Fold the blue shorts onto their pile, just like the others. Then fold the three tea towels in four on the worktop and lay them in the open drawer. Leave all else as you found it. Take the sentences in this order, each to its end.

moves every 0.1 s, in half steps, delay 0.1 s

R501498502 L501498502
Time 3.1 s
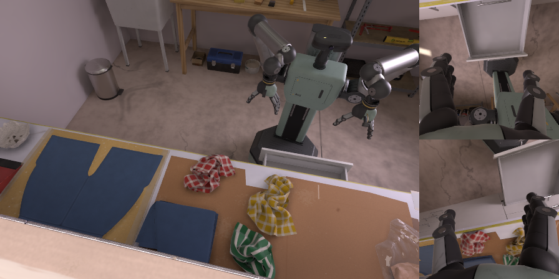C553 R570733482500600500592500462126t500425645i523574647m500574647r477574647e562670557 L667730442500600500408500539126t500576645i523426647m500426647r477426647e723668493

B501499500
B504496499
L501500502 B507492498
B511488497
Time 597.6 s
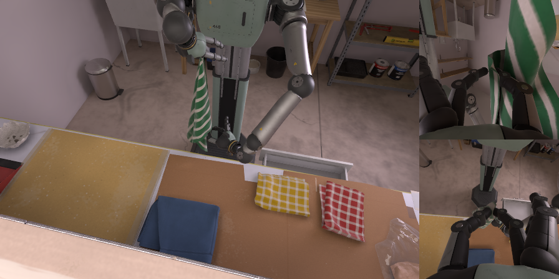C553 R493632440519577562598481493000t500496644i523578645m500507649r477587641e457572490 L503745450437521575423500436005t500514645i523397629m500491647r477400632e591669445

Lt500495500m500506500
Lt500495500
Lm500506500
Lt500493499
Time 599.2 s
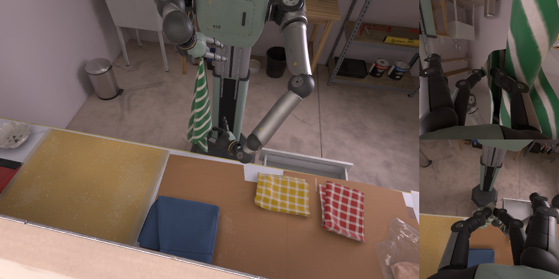C553 R493632440519577562598481493000t500496644i523578645m500507649r477587641e457572490 L503745449437521575423500436000t500510646i523412640m500494649r477413641e591669445

Lr500502501
Li500504502
Li500504502r500501500
Li500504502r500501500
Li500503502r500502501
Li500503501r500504502
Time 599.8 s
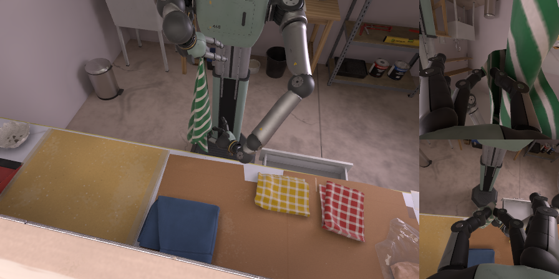C553 R493632440519577562598481493000t500496644i523578645m500507649r477587641e457572490 L503745449437521575423500436000t500510646i523419644m500494649r477417643e591669445

hold
Li500501500
Lt500477486i500497499m500536475r500499499
Lt500489493i500488494m500519487r500489494
Lt500503498i500483489m500497496r500483489
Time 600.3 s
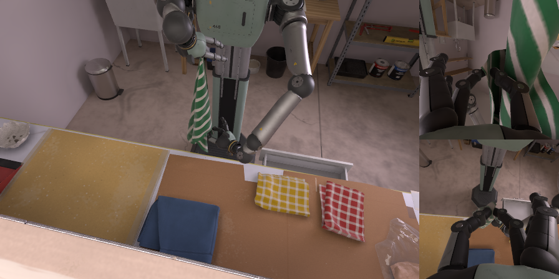C553 R493632440519577562598481493000t500496644i523578645m500507649r477587641e457572490 L503745450437521575423500436000t500510646i523420644m500494649r477420645e591669445

Lt500508499i500483489m500489498r500483488
Lt500510500i500486489m500488499r500487491
Lt500508501r500492494
Lt500504501m500496501r500495496
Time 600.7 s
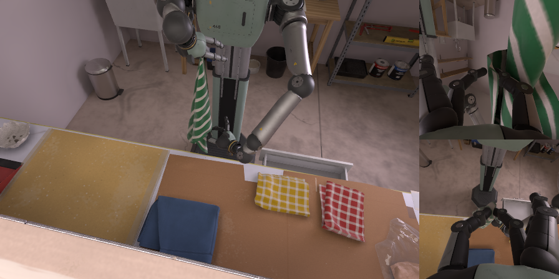C553 R493632440519577562598481493000t500496644i523578645m500507649r477587641e457572490 L503745450437521575423500436011t500515644i523402633m500486646r477402633e591669445

Lt500501500
hold
Lm500501500
hold
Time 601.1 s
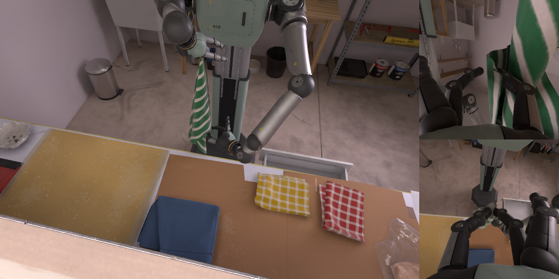C553 R493632440519577562598481493000t500496644i523578645m500507649r477587641e457572490 L503745449437521575423500436019t500519645i523398629m500482647r477397629e591669445

hold
hold
hold
hold
